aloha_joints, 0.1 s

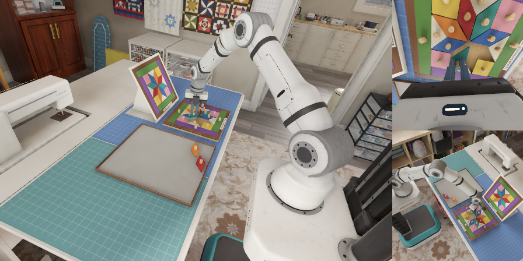R joints 44 56 82 0 42 29, 509 -442 69, 0 -1 -100, -96 -28 0, 11. Torso joints 530. Base. Camera 270 488 662, 18 -78 -59, -94 -31 12
[0.776, 0.971, 1.433, -0.005, 0.733, 0.515, 0.10, 0.530, 0.000, 0.000, 0.000]

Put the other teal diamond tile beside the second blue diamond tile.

[0.779, 1.001, 1.411, -0.006, 0.724, 0.521, 0.00, 0.530, 0.000, 0.000, 0.000]
